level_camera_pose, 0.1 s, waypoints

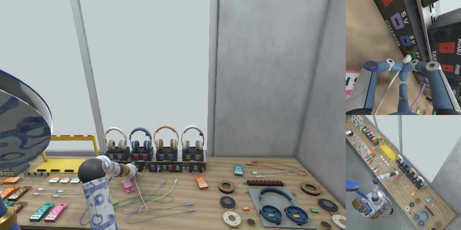R -282 747 1017, 17 62 77, 82 -52 23, 0, tips 0 -10 133, 5 3 131, -8 5 133. Base. Camera 784, -1 33 94, 100 4 0
R429687504517562577582448523000t500500500i500500500m500500500 B500500500

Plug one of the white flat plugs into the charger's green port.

R430687506517561577582448523000t500504497i497498498m505497496
